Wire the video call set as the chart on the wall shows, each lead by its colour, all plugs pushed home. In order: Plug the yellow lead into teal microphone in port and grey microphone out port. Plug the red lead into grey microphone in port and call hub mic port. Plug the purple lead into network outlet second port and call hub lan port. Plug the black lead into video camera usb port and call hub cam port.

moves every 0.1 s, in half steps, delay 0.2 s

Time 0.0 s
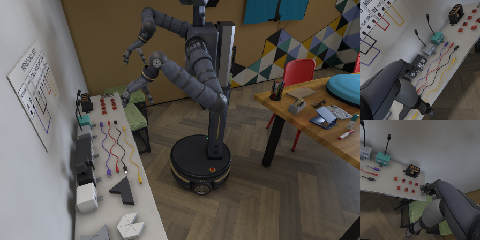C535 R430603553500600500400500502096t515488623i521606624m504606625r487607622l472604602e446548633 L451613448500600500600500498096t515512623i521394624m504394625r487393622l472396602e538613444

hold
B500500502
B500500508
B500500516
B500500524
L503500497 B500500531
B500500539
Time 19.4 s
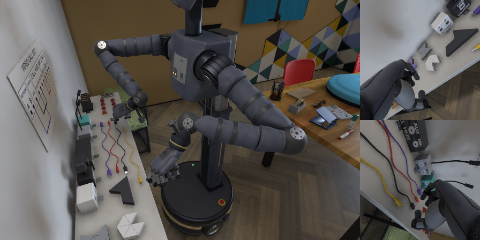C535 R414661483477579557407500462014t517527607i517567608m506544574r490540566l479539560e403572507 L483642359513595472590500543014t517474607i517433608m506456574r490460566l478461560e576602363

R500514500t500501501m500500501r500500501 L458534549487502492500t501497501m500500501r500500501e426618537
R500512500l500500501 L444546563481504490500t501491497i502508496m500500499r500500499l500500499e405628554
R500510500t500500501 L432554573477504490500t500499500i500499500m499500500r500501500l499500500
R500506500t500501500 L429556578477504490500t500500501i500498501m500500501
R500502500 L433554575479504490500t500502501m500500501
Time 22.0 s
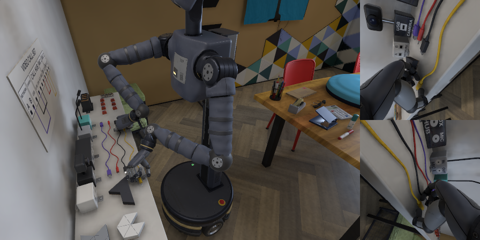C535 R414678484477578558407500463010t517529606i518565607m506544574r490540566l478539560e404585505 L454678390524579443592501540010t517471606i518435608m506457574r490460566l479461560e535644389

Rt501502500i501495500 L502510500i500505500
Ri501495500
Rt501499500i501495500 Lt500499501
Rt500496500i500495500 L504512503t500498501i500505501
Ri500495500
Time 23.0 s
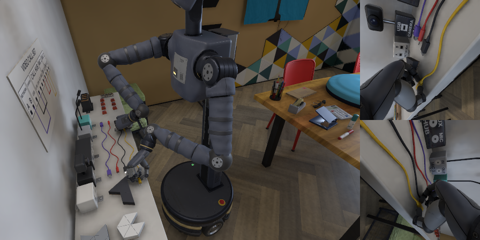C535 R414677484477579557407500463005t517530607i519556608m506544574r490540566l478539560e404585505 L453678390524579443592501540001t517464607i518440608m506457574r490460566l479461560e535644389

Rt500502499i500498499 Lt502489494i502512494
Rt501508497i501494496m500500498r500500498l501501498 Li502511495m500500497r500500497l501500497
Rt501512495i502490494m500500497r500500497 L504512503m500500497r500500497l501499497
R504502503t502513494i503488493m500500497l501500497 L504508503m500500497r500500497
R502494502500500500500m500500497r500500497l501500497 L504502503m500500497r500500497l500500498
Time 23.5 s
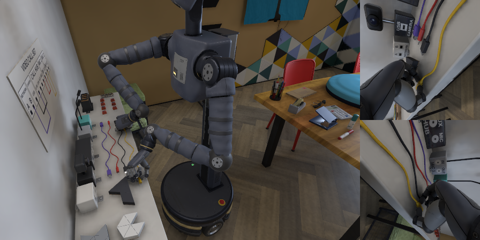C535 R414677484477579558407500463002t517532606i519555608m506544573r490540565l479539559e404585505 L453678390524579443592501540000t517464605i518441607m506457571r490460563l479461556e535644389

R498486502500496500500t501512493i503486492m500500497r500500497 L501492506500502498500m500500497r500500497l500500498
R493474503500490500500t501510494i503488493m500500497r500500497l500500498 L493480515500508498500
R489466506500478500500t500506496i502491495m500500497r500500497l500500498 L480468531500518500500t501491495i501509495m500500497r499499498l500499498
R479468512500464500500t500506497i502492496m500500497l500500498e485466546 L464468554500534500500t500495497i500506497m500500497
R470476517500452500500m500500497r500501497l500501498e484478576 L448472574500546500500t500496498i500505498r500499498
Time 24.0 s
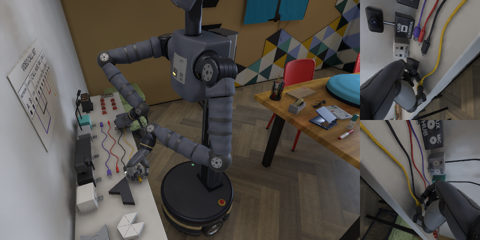C535 R413673484474579556409500458001t518533607i519555609m506544569r490540561l479540555e403580508 L452675392522579443593500536000t518464606i519441608m506457566r491460558l479460553e534644389

R464482518500444500500t500507496i501491495m500500497l500501498e483478605 L437478586500552498500m500499498r500499499l500499499
R462482519500440498500t500508495i501490494m500500497r500501498e492474621 L435480590502556498500t501495497i501506497
R464482520500438500500t501509494i502489493m500501498r500501498l500501499e503476639 L435480590502558500500t501493496i501507496m500499499r500498499
R466486520500438500500t501511494i503488493l500501499e520484658 L435482590502556500500t501492496i502508496
R464494520498438500500t501512493i503487492m500501499r499501499e540494668 L435488590502556500500t501490495i502509495
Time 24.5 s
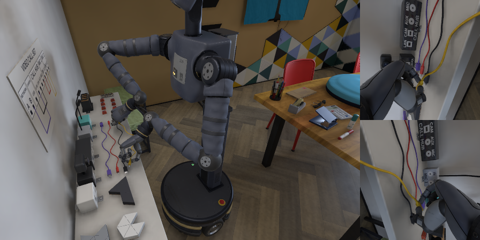C535 R404667488451579538440501420001t518533607i519555609m507544564r490541557l479541552e400574536 L436668413496579439600499491001t517465606i518442608m506456563r490459557l478459551e522644390

R460500521498438500500t501513492i503486491r499502499e551492656 L435494590502558500500t501489494i502510494
R458506521498438500500e561496633 L435500588502558500500i501511494r499499500e470496498
R458508519498438500500e564504614 L433504587504558499500i502511494e439474501
R458508521500440500500e561514590 L431508585504558499500t501488494i502512494e426462494
R454512518500444498500e549520564 L432510583502556500500
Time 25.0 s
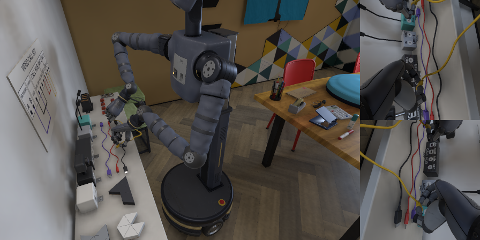C535 R393666492438578505493500400002t518533607i519555609m507545563r490543556l478542551e414572573 L417666438465580450581499442001t517465606i518442608m506455563r490457556l478458551e506640391

R448512509498452498500 L436508582504554501500
R445512502498466498500 L442506573504548499500
R449512493500482498500 L456506551502536498500
R458508486500492500500 L472504529502524500500
R472504487t501510494i502488493 L488502512
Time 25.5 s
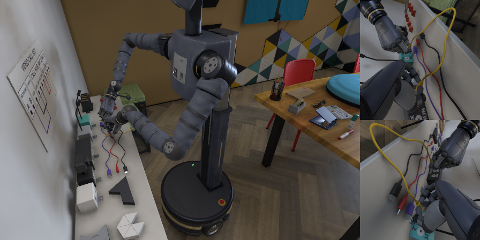C535 R380669493442579479535500406002t518533607i519555609m507545563r490543556l478542551e420579581 L400668460447580473545499411001t517465606i518442608m506455563r490457556l478458551e488630394

R485500493t500506496i501491495 Lt502490495i502510494
R495498495i501492495 Lt501494497i501506496r500500499
Lt501495498i501505497
L500500500
R500500500
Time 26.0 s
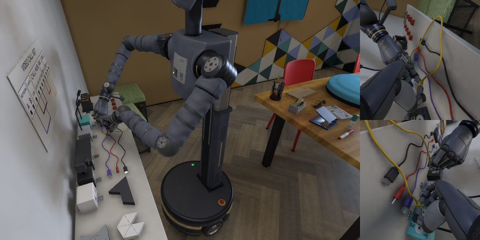C535 R374670491442579478537500407002t518533607i518555609m507545563r490543556l478542551e418581579 L397669463445580477538500408001t517465606i518442608m506455563r490457556l478458551e486629394

hold
R498498500501496496500
R496498497503494494500
R492498497503494494500
R492500497503494496500
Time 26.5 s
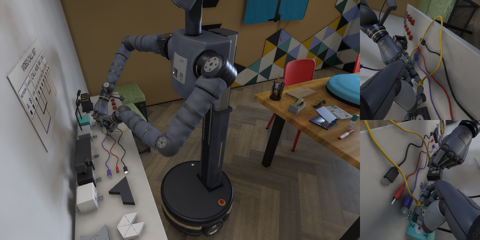C535 R374670491445580477539500408002t518533607i518555609m507545563r490543556l478542551e417580578 L397669463445580477538500408001t517465606i518442608m506455563r490457556l478458551e486629394

R494500497
R494500497
R494500497
R494500497
R494500499
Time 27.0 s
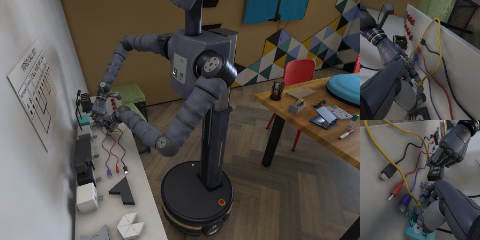C535 R372670490447581476541501409002t518533607i518555609m507545563r490543556l478542551e416580576 L397669463445580477538500408001t517465606i518442608m506455563r490457556l478458551e486629394

R494500499
hold
hold
Rt501505497
hold
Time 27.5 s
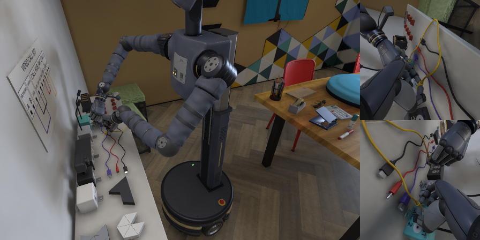C535 R371670490447581476541501409002t518533607i518555609m507545563r490543556l478542551e416580576 L397669463445580477538500408001t517465606i518442608m506455563r490457556l478458551e486629394

hold
R498500500
R496498499t500508496i502490494
R494500499t500509495i502489493
R492502497t500511494i503487492
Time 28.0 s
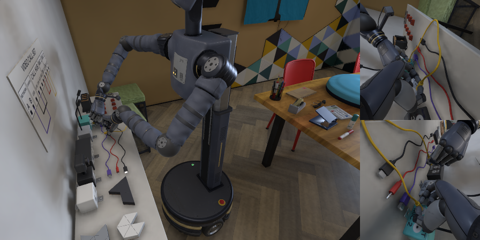C535 R371670490447581476541501409002t519533607i518555609m507545563r490543556l478542551e416580575 L397669463445580477538500408001t517465606i518442608m506455563r490457556l478458551e486629394

R493500495t500513493i502485490
R495498493t500511494i499487492
R492498497t501513492i502486490
R490498498t501515491i503485489
R488498498t501517490i503483488
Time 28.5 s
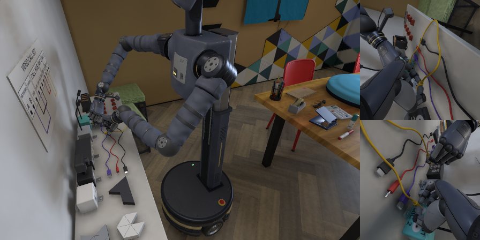C535 R370670489447581477541501409001t519533607i519554609m507545563r490543556l478542551e415580575 L397668463445580477538500408001t517465606i518442608m506455563r490457556l478458551e486629394

R488500498t502519488i504482487
R490502498t501519488
Ri504483488
hold
hold
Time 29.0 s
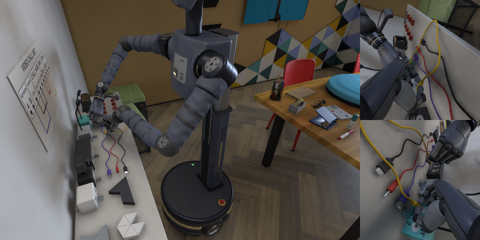C535 R370670489447581476541501409001t519533607i519554608m507545563r490543556l478542551e415580575 L398668463445580477538500408001t517465606i518442608m506455563r490457556l478458551e486629394

R494502499t501516490i503485490
R496502499t500507496i501493496
R500502500t500499500i500501500
R504502503t500498500i500502500
R509502506500502500500t500496500i499503500
R517502509498504500500t500495500i499504500
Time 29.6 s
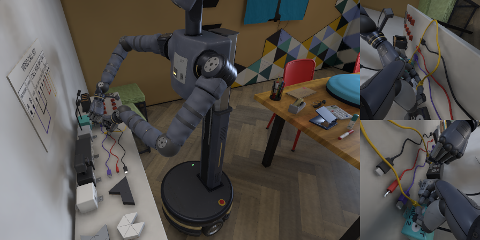C535 R370670489446581477541501409002t519532607i519555608m507545563r490543556l478542551e415580575 L397669463445580477538500408001t517465606i518442608m506455563r490457556l478458551e486629394

R519502510498506500500i499508500m500499504r500498504l500499501
R517502509500506500500t499501499i499506500m500499506r500499503l501498505
R511500504m500500506r500498507l500499504
Ri500501500m500500506l500499503
Rt499501500m500500505r500500504l500500502
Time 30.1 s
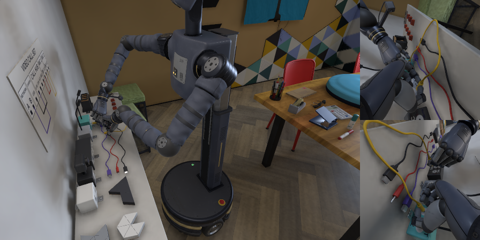C535 R374670491445581478537500407009t518530607i518563608m507544568r490541560l478540555e417580578 L397669463445580477538500408001t517465606i518442608m506455563r490457556l478458551e486629394

Rm500499504r500500502
Rt499504500i500496500m500500503r500499503l501499504
Rt500505500i501495500
R498502498i501495500
Rt500503500i500495500
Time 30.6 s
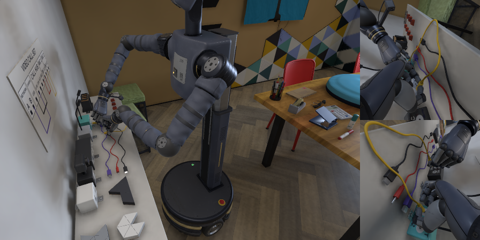C535 R374671491445581478537500407004t517533607i518560608m507544574r490540566l478539559e417579578 L397669463445580477538500408001t517465606i518442608m506455563r490457556l478458551e486629394

R498500498i500495500
R496498497t500497499i500499499
R494500499t501504496i501494496m500500499r500501498l500501499
R491500496t501511493i502490493m500500497r500500497l501500497
R489500496t502516491i503486491
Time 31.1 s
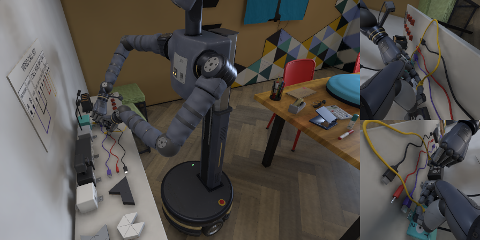C535 R373671491446581478537500407001t518534606i519556607m507544574r490540566l478539559e417580577 L397669463445580477538500408001t517465606i518442608m506455563r490457556l478458551e486629394

R483500495m500500497r500500497l501501497
R481502494t501514492i502488493m500500497r500500497l501501497
R484502497t501510495i502491496m500500497
R484502499t499498503i499501504m499500504r500500504l500499504
R490504498t499501503i499500504
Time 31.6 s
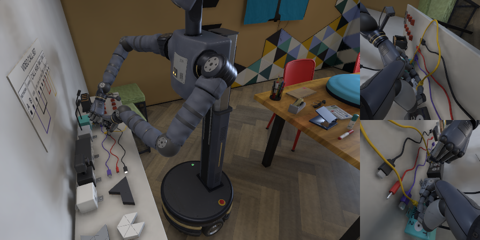C535 R370671490446581478537500407000t518540603i520551604m507544569r490540561l479540555e415581575 L397669463445580477538500408001t517465606i518442608m506455563r490457556l478458551e486629394

R494508497t499502503
R496508497t500504501m500500502
Rt501503498i500499500
Rm500500499r500500498l500501499 Li501506496
R498502500t501503498m500500498l500501498
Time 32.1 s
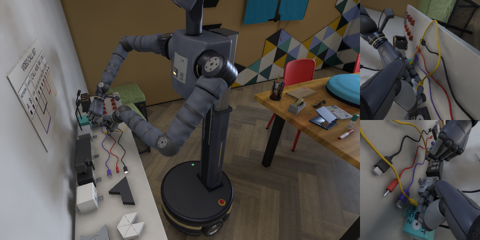C535 R369670489446581478537500407000t517539607i519551606m506543574r490540566l479539559e415580575 L398668463445580477538500408001t517465606i518442608m506455563r490457556l478458551e486629394

Rm500500497r500501498
Rr500501498
Rl501500499
Rm500500499
hold
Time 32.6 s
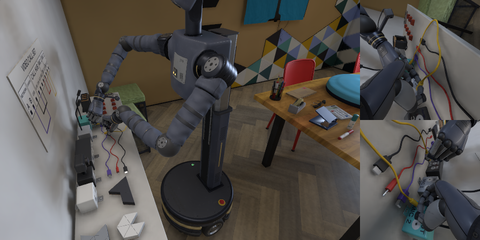C535 R369670489446581478537500407000t518539606i520551606m506543571r490541563l479540557e415580575 L397669463445580477538500408001t517465607i518442608m506455563r490457556l478458551e486629394

hold
Rt500500499i500502501m500500501r500500501
R502504500t500495500i499508501m500500502r500500502l500500502
R504504501t500492502i498512502r500499503
R506504503t500492501i498511502m500500502r500500502
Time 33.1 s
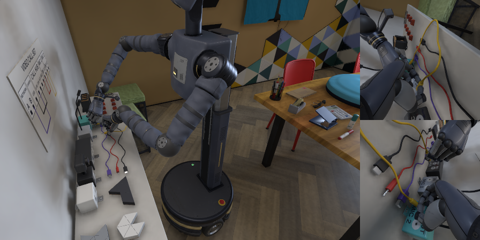C535 R369670489445581478537500407000t518538605i519553606m506543571r490541564l479540557e415580575 L397669463445580477538500408001t517465607i518442608m506455563r490457556l478458551e486629394

R508502503m500500502l500499501
R510500502t500498500r500500501
R516500503
R517502505
R515504507i500499500
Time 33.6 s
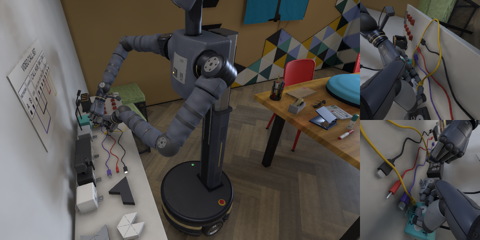C535 R371671490446581478537500407008t518531607i518564608m506543574r490540566l479539559e416580576 L397669463445580477538500408001t517465607i518442608m506455563r490457556l478458551e486629394

R513504505
hold
hold
hold
R498502498500494500500
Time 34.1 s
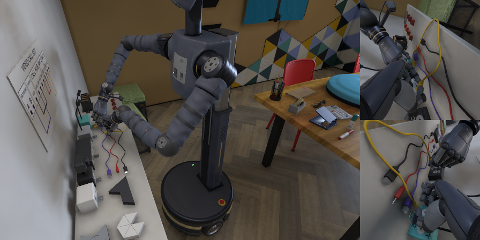C535 R374671491445581478537500407008t518530607i518563608m506543574r490540566l479539559e417580577 L397669463445580477538500408001t517465607i518442608m506455563r490457556l478458551e486629394

R497506495500488498500
R495512495500482498500
R493514493500482498500
R495516495500488498500
R497514495
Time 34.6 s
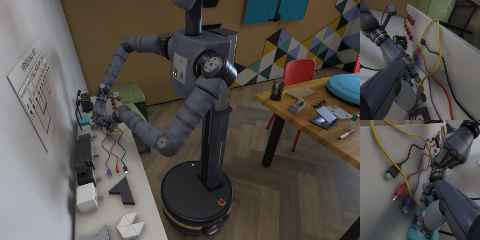C535 R373674490449582473548500412008t518530607i518563608m506543574r490540566l479539559e416584576 L397669463445580477538500408001t517465607i518442608m506455563r490457556l478458551e486629394

R498512498
R500508500
hold
hold
hold
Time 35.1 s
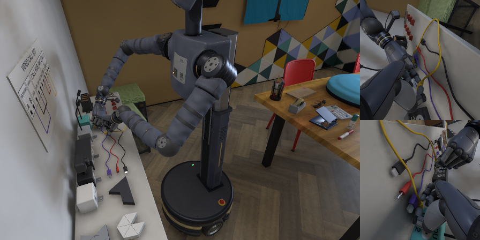C535 R373676489450582471549500413008t518530607i518563608m506543574r490540566l479539559e416586574 L397669463445580477538500408001t517465607i518442608m506455563r490457556l478458551e486629394

R500498500t500504500i501496500
R500496500t500505500i501495500
Ri501495500
Ri500495500
Rt500499499i500498499
Rt501504496i501494496m500500498r500500498l500501498
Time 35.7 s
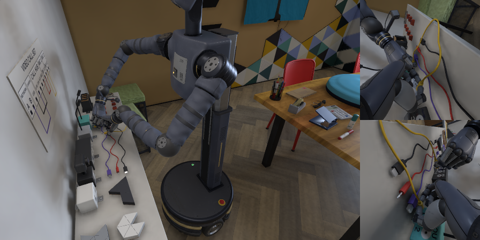C535 R373676489450582472549500413002t517534607i519558609m506543574r490540566l479539559e416586574 L397669463445580477538500408001t517465607i518442608m506455563r490457556l478458551e486629394

Rt501510494i502490493m500500497r500500497l501500497
Rt501511494i502490494m500500497l501501497
Rt501511495i502489494m500500497r500500497l501501497
Ri502488494m500500497r500500497
Rt501507497i502492496m500500497r500500497l500500498
Rt500504498i501495497m500500497r500500497l500500498
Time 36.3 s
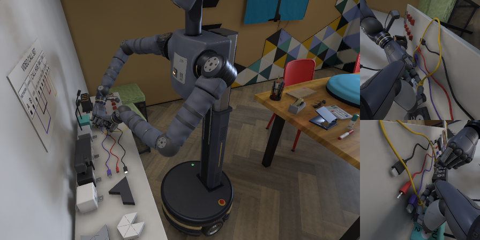C535 R373676489450582472549500413000t518535606i518557608m506544570r490540562l479540555e416586574 L397669463445580477538500408001t517465607i518442608m506455563r490457556l478458551e486629394

Rm500500497l500500498
R502498500m500500497r500501497l500501498
R504494501m500500497l500501498
R506488503500502502500
R509484506497506508500t500505498i501494497m500501498r499501499l500501499
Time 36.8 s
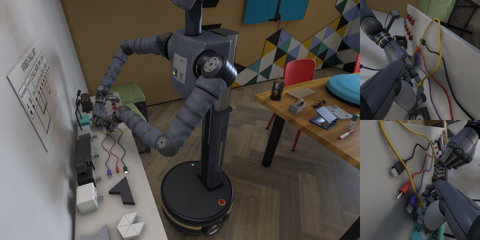C535 R373676489450582472549500413001t518535605i518557608m507544565r490541558l479541553e416585575 L397669463445580477538500408001t517465607i518442608m506455563r490457556l478458551e486629394

R511484508494512513500r499501499
R507488507491516517500m500501499
R503492507493516515500t500506498i501493496r500501499
R497496504496510509500t501507498i502492496
R496498499497504506500r500501499
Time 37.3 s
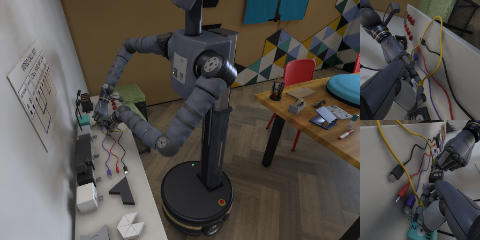C535 R374672491440575473541500409001t518535606i518557608m507545563r490542557l478542551e421586581 L397669463445580477538500408001t517465607i518442608m506455563r490457556l478458551e486629394

Rt501507497
Ri501491495
Rt501507497
Rt501508497
hold
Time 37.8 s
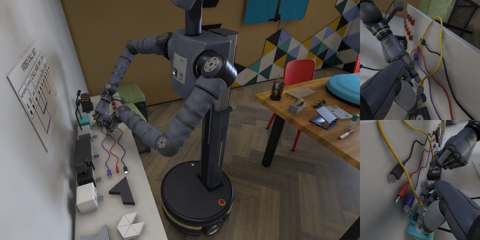C535 R373672491436572474538500407001t518535606i519557608m507545563r490543556l478542551e422588582 L397669463445580477538500408001t517465607i518442608m506455563r490457556l478458551e486629394

Rt501508496
Ri502490494
R500498498500500498500t501509496
R499496496503500494500 Lt500494497i501505498
R495496495503498492500
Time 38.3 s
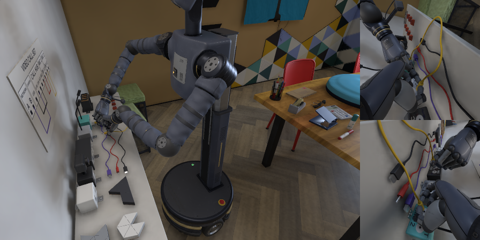C535 R374672491437573474538500407001t518535606i519557608m507545563r490543556l478542551e422588582 L397669463445580477538500408001t517465607i518442608m506455563r490457556l478458551e486629394

R492496497503498492500
R494498497
R494498497
R496500499
R494500497
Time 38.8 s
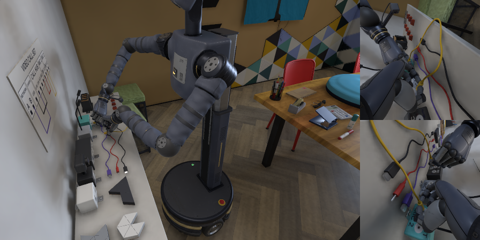C535 R372671490440576475539500408001t518535606i519557608m507545563r490543556l478542551e419584579 L397669463445580477538500408001t517465606i518442608m506455563r490457556l478458551e486629394

R494500497
R494500499
hold
R496500499
Rt501510495i502488492
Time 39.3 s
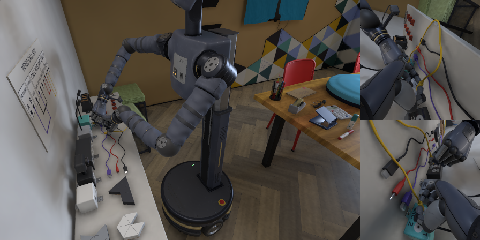C535 R371671490441576475539500408001t518535606i519557608m507545563r490543556l478542551e418584578 L397669463445580477538500408001t517465606i518442608m506455563r490457556l478458551e486629394

Rt501511495i502487492
hold
Ri500488492
Rt501512494i500487491
R498500498t502517491i502484488
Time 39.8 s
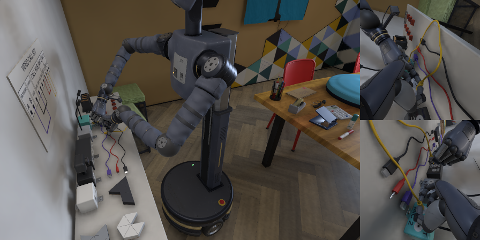C535 R371671490440576475539500408000t518535606i521556608m507545563r490543556l478542551e418584578 L397669463445580477538500408001t517465606i518442608m506455563r490457556l478458551e486629394

R496500497i502483488
R494500497
R492500497
R492498497
R493496495
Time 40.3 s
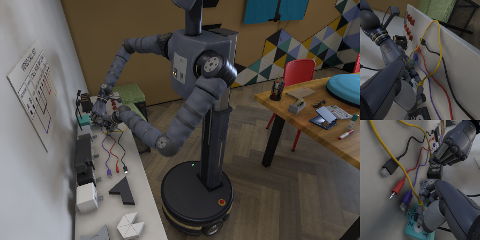C535 R370671489441576475539500408000t518536605i519556608m507545563r490543556l478542551e418585578 L397669463445580477538500408001t517465606i518442608m506455563r490457556l478458551e486629394

R491496496
R490496498
R488496498
R488498500
R488498498
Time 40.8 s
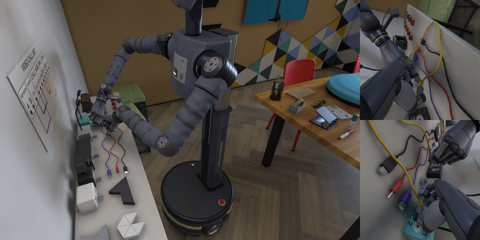C535 R370671489441577475539500408000t519536605i519556608m507545563r490543556l478542551e417585577 L397669463445580477538500408001t517465606i518442608m506455563r490457556l478458551e486629394

hold
hold
hold
hold
hold
hold
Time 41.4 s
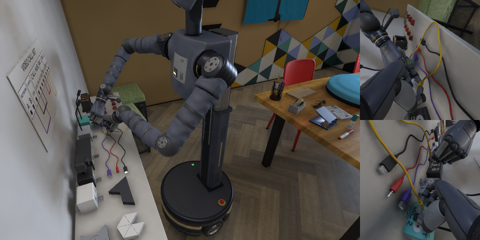C535 R369671489441577475539500408000t519536605i519556608m507545563r490543556l478542551e417585577 L397668463445580477538500408001t517465606i518442608m506455563r490457556l478458551e486629394

hold
R496498499t501512495i502487492
R500498502t500503499i500496498
R502498502t500499500i500501500
R504498503t500498500i500502500
R508500503500500498500t500497500i500503500
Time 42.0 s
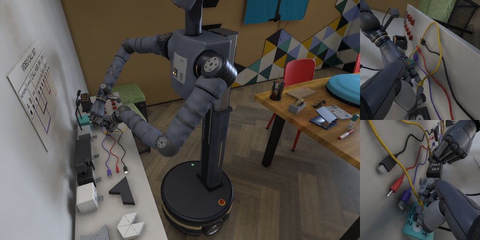C535 R369671489440576475539500408002t519534606i519558608m507545563r490543556l478542551e418585577 L397669463445580477538500408001t517465606i518442608m506455563r490457556l478458551e486629394

R511500504501500494500t500496501i500503500
R515500507503502492500t500497499i500502499
R517496507503502492500t500500499i500503500m500499503r500499502l500499502
R515498505503502492500t499501500i499502500m500499506r500499504l501498503
R511500504i499502500r500497505l501497504
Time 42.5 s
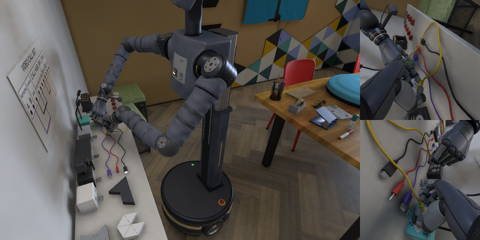C535 R373671490444579477538500408007t519530605i519561608m507545563r490542556l478542551e417581578 L397669463445580477538500408001t517465606i518442608m506455563r490457556l478458551e486629394

R506500501500500498500t499500501m500500506r500499506l501499505
R502500502500500498500m500500506r500500504
Rr500500504l500500503
Rr500500502
Rt500504500i500496500r500500502l500500502
